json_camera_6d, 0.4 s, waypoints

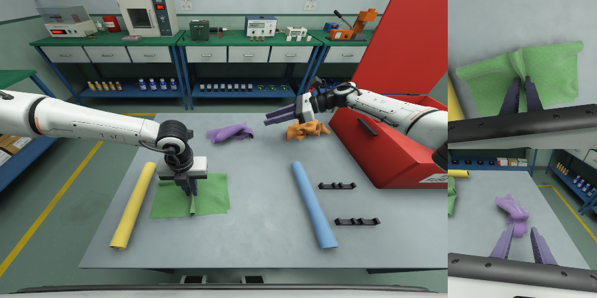R 189 -128 635, -77 17 62, 34 -70 63, 39. L -112 147 519, 0 66 75, 100 -3 2, 14. Base. Head 0 48. Camera 1299, 0 -67 -74
{"right": {"position": [0.189, -0.128, 0.635], "rotation": [-0.539, -0.694, -0.479, 0.345, -0.699, 0.626], "gripper": 0.039}, "left": {"position": [-0.112, 0.147, 0.519], "rotation": [-0.037, -0.747, 0.664, 0.999, -0.028, 0.024], "gripper": 0.014}, "base": [0.000, 0.000, 0.000], "head": [-0.002, 0.839]}

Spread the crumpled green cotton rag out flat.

{"right": {"position": [0.188, -0.128, 0.636], "rotation": [-0.539, -0.694, -0.478, 0.345, -0.699, 0.626], "gripper": 0.039}, "left": {"position": [-0.113, 0.150, 0.521], "rotation": [-0.037, -0.745, 0.666, 0.999, -0.023, 0.030], "gripper": 0.000}, "base": [0.000, 0.000, 0.000], "head": [-0.003, 0.839]}
